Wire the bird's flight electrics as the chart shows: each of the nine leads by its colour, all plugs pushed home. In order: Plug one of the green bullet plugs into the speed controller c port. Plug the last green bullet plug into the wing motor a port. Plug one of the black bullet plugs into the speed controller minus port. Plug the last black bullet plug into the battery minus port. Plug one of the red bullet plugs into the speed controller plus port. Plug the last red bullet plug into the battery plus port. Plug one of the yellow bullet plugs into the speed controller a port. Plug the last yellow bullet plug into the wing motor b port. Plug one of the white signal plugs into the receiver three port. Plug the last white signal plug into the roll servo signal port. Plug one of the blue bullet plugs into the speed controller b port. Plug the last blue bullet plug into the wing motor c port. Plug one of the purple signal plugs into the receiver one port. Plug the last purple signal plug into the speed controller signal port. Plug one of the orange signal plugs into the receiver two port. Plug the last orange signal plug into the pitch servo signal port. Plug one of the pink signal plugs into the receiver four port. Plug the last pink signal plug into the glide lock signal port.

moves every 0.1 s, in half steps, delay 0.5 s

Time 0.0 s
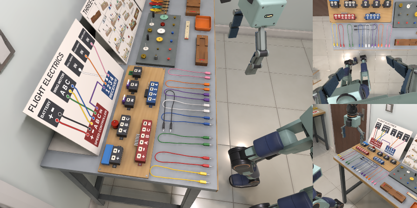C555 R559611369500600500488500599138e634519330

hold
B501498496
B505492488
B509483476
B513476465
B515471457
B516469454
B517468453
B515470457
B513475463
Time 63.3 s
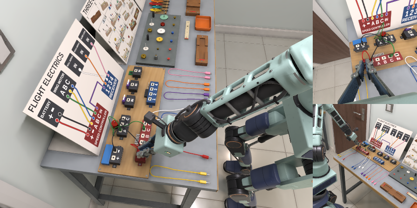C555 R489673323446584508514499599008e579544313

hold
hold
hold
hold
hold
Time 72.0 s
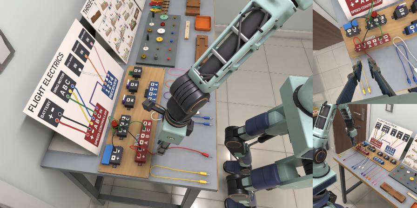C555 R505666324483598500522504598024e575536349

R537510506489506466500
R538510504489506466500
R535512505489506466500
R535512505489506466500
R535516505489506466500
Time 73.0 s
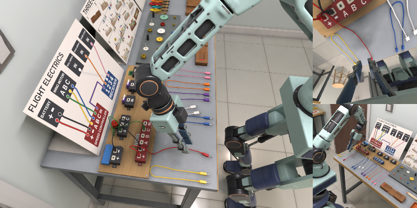C555 R524669327544587478536505593024e558553365

R526532505491504472500
R519536502495504482500
R511524501497502492500
R504510500
R500502500500500500500
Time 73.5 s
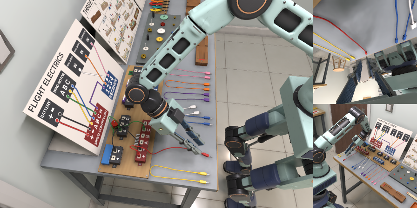C555 R534675328568566467542502591024e549570371

hold
R500500500500500500492
R503502497505496509500
R508508493509492519500
R510512492510490522500
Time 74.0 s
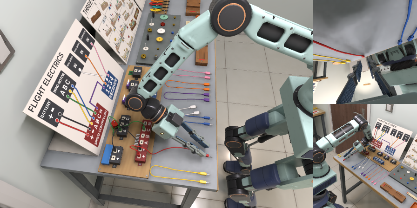C555 R538681329576553462544500590024e544582373

R509514495509492518500
R503514497506494511500
R501514498
R500510500500500500500
R500504500
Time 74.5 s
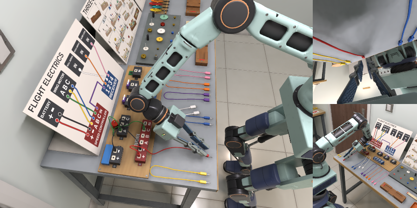C555 R539682328573559466542500591016e545578372

hold
R500500500500500500484
R500500500
hold
hold
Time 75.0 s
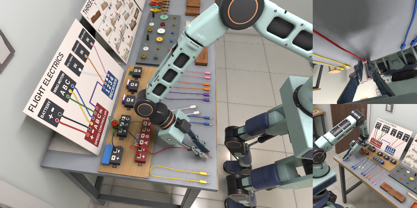C555 R540686327569567472538500593016e546574369

hold
hold
hold
hold
R496472498502500505500
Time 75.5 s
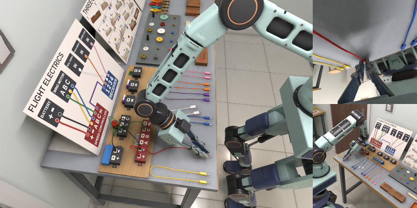C555 R540686327569567472538500593008e546574369

R493440497503498512500
R482420492505496522500
R468418488509496528500
R453424483509494533500
R443434480509494533500
R435446479509494533500
R430458479509494533500
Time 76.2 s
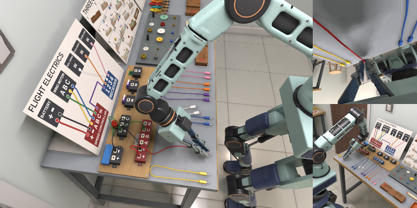C555 R540680327566570473537500593008e550567368

R426466479510496535500
R426474479510496535500e519478478
R424480478508494535500
R423484480508494535500
R422488482510496535500
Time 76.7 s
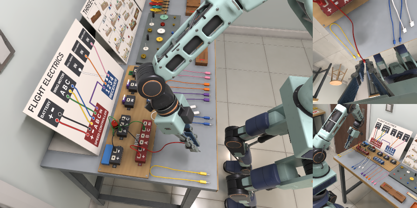C555 R527660322543589482532503595008e563547361

R424492483510496535500
R423496484510494535500
R424498487509494537500
R425500492509494537500
R424502498510494535500
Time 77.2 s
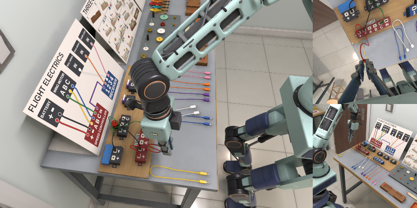C555 R506653316513599492526504596008e567542354

R424510507510496535500
R431518516510496535500
R445534529510494535500
R457550540508494535500
R477566536504496524500
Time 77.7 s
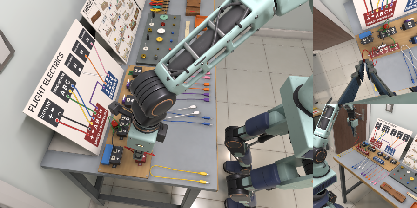C555 R485652312480598501520503598008e568541346

R493570525503498512500
R499564517
R500548509
R502528505
hold
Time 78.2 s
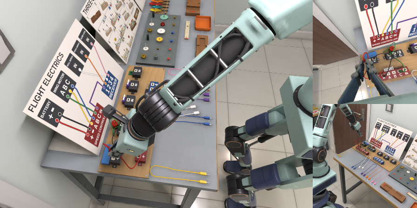C555 R468659318450586507514500599008e567544336

hold
hold
R503504499
R503506499
R503508499
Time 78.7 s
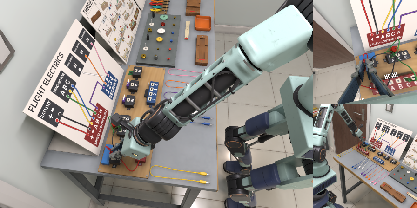C555 R466673321445583508514500599008e564551325

R500508500
R500510500
R500510500
R502512501
R502514501
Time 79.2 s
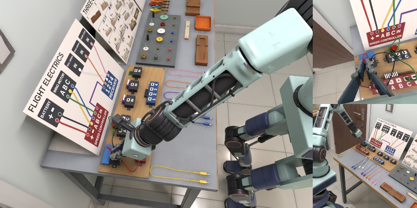C555 R467674321445583508514500599008e564551325

R502518501
R502520501
R502518501
R502522501
R502526501
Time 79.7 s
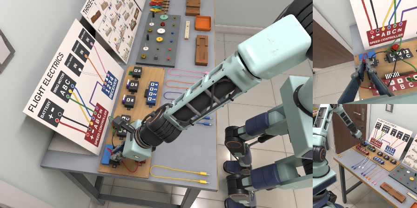C555 R467676321445583507514500599008e564552323

R502528501
R502522501
hold
hold
R502514501
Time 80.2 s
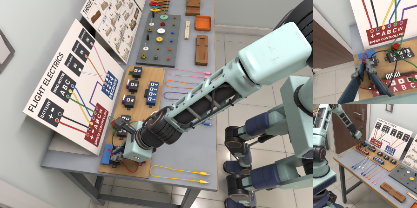C555 R467678321444583507514500599008e564554320

R502506501
R502502501
R502500501
R502498501
hold
hold
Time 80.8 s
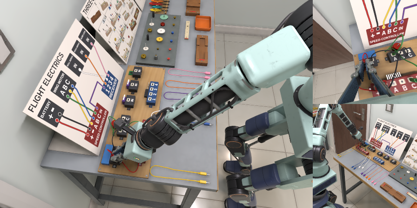C555 R467678321444583508514500599008e563555319

R502498501500500500510
R502498501500500500505
hold
hold
R500502500
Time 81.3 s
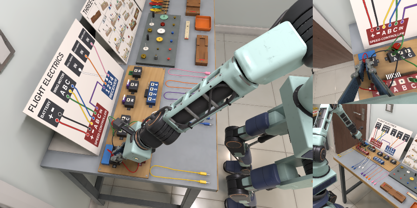C555 R467678321445583508514500599008e563554321

hold
R502498501
R504490500
R505480498
R508470497
R513460500499500497511e514468537
R519448498499500493500e515460558
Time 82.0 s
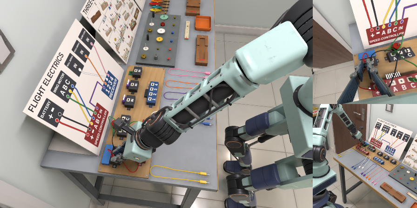C555 R467678321445583508514500599013e563554321

R527448499498502486500e512462578
R536454494497502474500
R543458493494502464500
R548466491492500461500
R554476488492500461500
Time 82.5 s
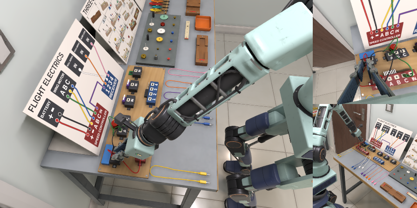C555 R470670321446584507514500599016e566549325

R556484488492502461500
R557490487492502461500
R558494489493502462500
R558498489493500464500
R556502488493500464500
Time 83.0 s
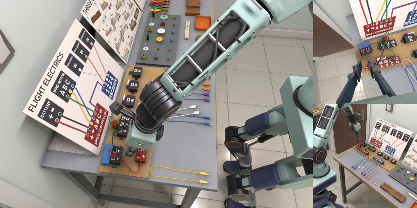C555 R481659319471595504515500599024e568542346

R555506490493502462500
R557510491493502462500
R557512491493502462500
R557514491493502462500
R556520488493502462500
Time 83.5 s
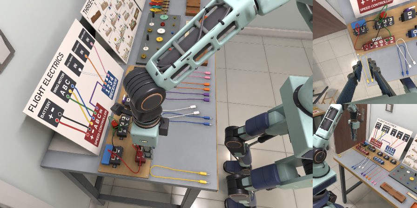C555 R497656317504600498516501599024e564545352

R555524490493502464500
R553526491493502464500
R553528491493502464500e464560512
R551536490493500464500
R547542493493500464500
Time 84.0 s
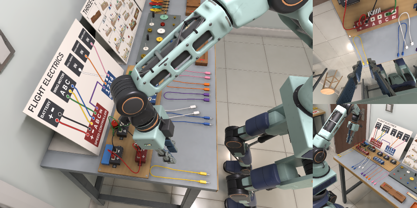C555 R512659314539592492518501598024e556554354

R543548493494502464500
R536554494494502464500
R526554497494502471500
R516548499497500483500
R509534500499500493500
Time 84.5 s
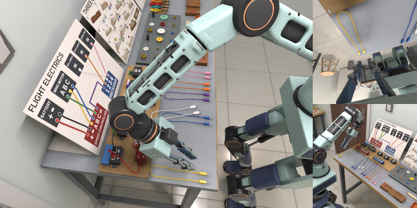C555 R526667312567573486519501598024e547569356

R503516499
hold
hold
R503510497499494502492
R506518496499490502500
